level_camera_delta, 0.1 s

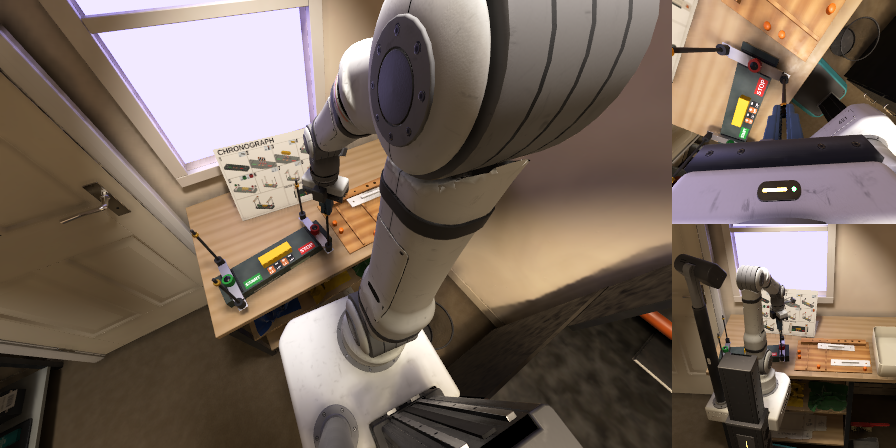R -27 498 417, 0 100 0, 92 0 -39, 6. Base. Head -23 54. Camera 776, 0 81 59, 100 0 0

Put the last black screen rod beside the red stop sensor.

R500506500500500500494 B500500500
